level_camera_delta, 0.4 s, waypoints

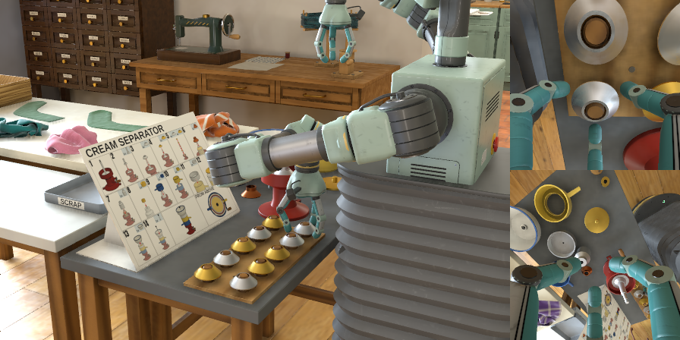R 225 294 1904, 0 100 0, -1 0 -100, 39, tips 0 -28 146, 24 14 146, -24 14 146. L 123 652 1513, 0 100 -1, -100 0 -3, 68, tips 0 42 146, 36 -21 147, -36 -21 147. Base. Camera 675, 0 32 95, 100 0 0

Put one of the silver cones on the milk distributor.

R500500500500500500501t500500500i501500500m500500500 L499504500500500500499t500496500i498501500m502501500 B500500500
